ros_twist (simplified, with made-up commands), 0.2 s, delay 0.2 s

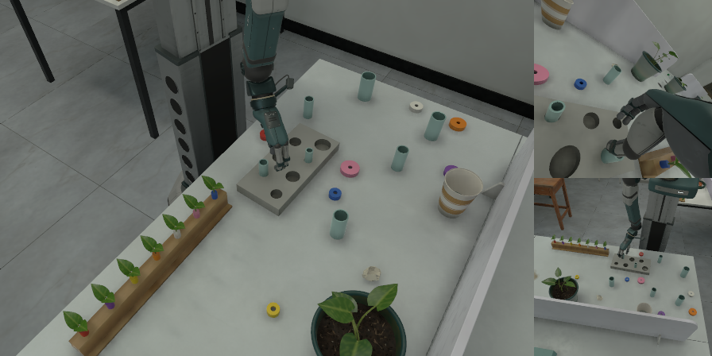R 391 -165 100, 1 -2 -100, 89 -46 2, 40, tips 15 19 124, 24 75 125, 7 75 125. Base. Camera 918 -742 938, -45 46 -76, 72 70 0

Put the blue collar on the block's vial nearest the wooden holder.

twist: {linear: {x: 0.205, y: 0.106, z: -0.078}, angular: {x: 0.04, y: 0.01, z: 0.35}}
gripper: {position: 0.045}
thumb: {thumb_x: 0.000, thumb_y: 0.000, thumb_z: 0.000}
index: {index_x: 0.000, index_y: 0.000, index_z: 0.000}
middle: {middle_x: 0.000, middle_y: 0.000, middle_z: 0.000}
cmd_vel: {linear: {x: 0.000, y: 0.000}, angular: {z: 0.00}}
